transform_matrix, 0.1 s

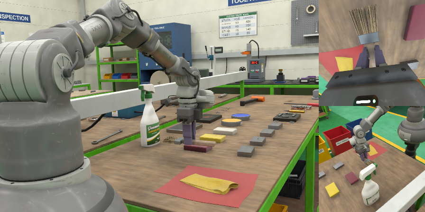R 647 26 931, 1 0 -100, 100 7 1, 21. Camera -303 -473 1213, 83 54 -14, 54 -84 -5
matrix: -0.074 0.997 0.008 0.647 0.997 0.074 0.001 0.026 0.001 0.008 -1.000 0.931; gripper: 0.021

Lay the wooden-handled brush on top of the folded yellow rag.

matrix: 0.022 1.000 -0.001 0.597 1.000 -0.022 -0.004 -0.017 -0.004 -0.001 -1.000 0.935; gripper: 0.000
